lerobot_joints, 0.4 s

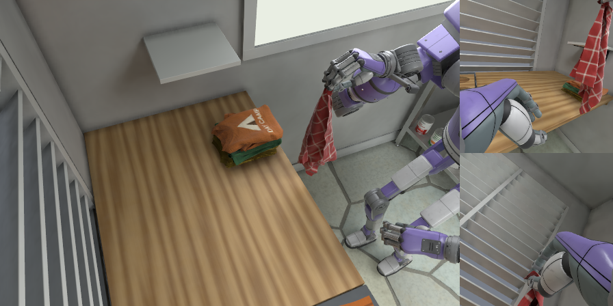R joints 85 13 -27 134 -10 -93 29, 548 -101 1268, 87 -3 -50, 50 -2 87, 0, tips 17 39 123, 21 52 124, 4 45 125, -12 47 121. L joints 31 68 -9 122 99 -39 16, 443 172 962, -6 -71 -70, -95 25 -18, 24, tips 15 -28 125, 21 -66 125, 4 -66 125, -12 -66 122. Torso joints 406. Base. Camera 1011 416 1823, -22 -58 -78, -93 36 0
{"right_j1.pos": 84.9, "right_j2.pos": 13.2, "right_j3.pos": -27.1, "right_j4.pos": 133.6, "right_j5.pos": -9.8, "right_j6.pos": -92.9, "right_j7.pos": 28.6, "right_grip.pos": 0, "right_thumb_x.pos": 16.9, "right_thumb_y.pos": 38.8, "right_thumb_z.pos": 122.8, "right_index_x.pos": 21.2, "right_index_y.pos": 51.8, "right_index_z.pos": 124.4, "right_middle_x.pos": 4.2, "right_middle_y.pos": 45.3, "right_middle_z.pos": 124.6, "right_ring_x.pos": -12.5, "right_ring_y.pos": 46.8, "right_ring_z.pos": 121.4, "left_j1.pos": 31.0, "left_j2.pos": 68.0, "left_j3.pos": -9.4, "left_j4.pos": 121.5, "left_j5.pos": 99.2, "left_j6.pos": -39.1, "left_j7.pos": 16.1, "left_grip.pos": 25, "left_thumb_x.pos": 14.7, "left_thumb_y.pos": -27.5, "left_thumb_z.pos": 124.7, "left_index_x.pos": 20.7, "left_index_y.pos": -65.8, "left_index_z.pos": 125.4, "left_middle_x.pos": 4.1, "left_middle_y.pos": -66.3, "left_middle_z.pos": 125.0, "left_ring_x.pos": -12.4, "left_ring_y.pos": -66.3, "left_ring_z.pos": 121.6, "t1.pos": 406.3, "forward.pos": 0.0, "left.pos": 0.0, "turn_left.pos": 0.0}

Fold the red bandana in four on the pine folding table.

{"right_j1.pos": 84.9, "right_j2.pos": 13.2, "right_j3.pos": -27.1, "right_j4.pos": 133.7, "right_j5.pos": -9.8, "right_j6.pos": -93.0, "right_j7.pos": 28.6, "right_grip.pos": 0, "right_thumb_x.pos": 16.9, "right_thumb_y.pos": 50.8, "right_thumb_z.pos": 118.4, "right_index_x.pos": 20.4, "right_index_y.pos": 44.3, "right_index_z.pos": 121.4, "right_middle_x.pos": 4.2, "right_middle_y.pos": 42.1, "right_middle_z.pos": 122.9, "right_ring_x.pos": -12.4, "right_ring_y.pos": 47.3, "right_ring_z.pos": 121.3, "left_j1.pos": 30.9, "left_j2.pos": 68.1, "left_j3.pos": -9.3, "left_j4.pos": 121.5, "left_j5.pos": 99.3, "left_j6.pos": -39.1, "left_j7.pos": 16.0, "left_grip.pos": 25, "left_thumb_x.pos": 14.6, "left_thumb_y.pos": -26.9, "left_thumb_z.pos": 124.5, "left_index_x.pos": 20.6, "left_index_y.pos": -66.5, "left_index_z.pos": 125.6, "left_middle_x.pos": 4.1, "left_middle_y.pos": -66.2, "left_middle_z.pos": 125.0, "left_ring_x.pos": -12.4, "left_ring_y.pos": -66.3, "left_ring_z.pos": 121.6, "t1.pos": 406.3, "forward.pos": 103.7, "left.pos": 0.0, "turn_left.pos": 0.0}
